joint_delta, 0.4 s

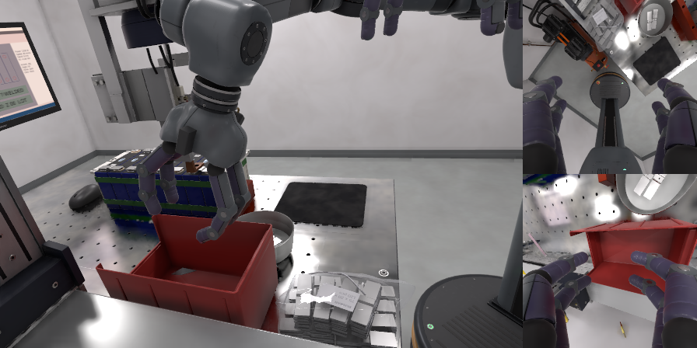R joints 100 10 -113 40 -90 72 80, 873 -112 173, 35 -23 -91, -58 70 -41, 68, tips 22 -44 175, 22 43 173, -22 43 173, -22 -43 173. L joints 122 31 -99 89 -63 98 -33, 535 17 391, 0 0 -100, 0 -100 0, 151, tips 22 88 176, 22 -88 176, -22 -88 176, -22 88 176. Torso joints 660. Camera 917 323 415, -34 -84 -42, -89 43 -13

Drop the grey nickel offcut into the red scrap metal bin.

R551591518675527556553502t500500499i500501501m500502501r500498501
